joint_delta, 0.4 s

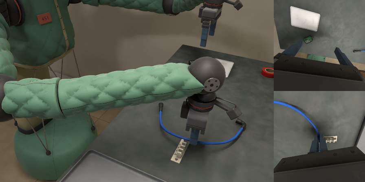R joints 83 39 -75 74 -98 98 -156, 955 -316 41, 0 0 -100, 15 -99 0, 6. L joints 80 27 -59 88 79 -116 56, 858 106 169, 0 0 -100, 0 -100 0, 110. Torso joints 488. Camera 1052 -849 560, -38 73 -57, 88 47 1

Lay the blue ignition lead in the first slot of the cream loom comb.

R490501497500495489499494
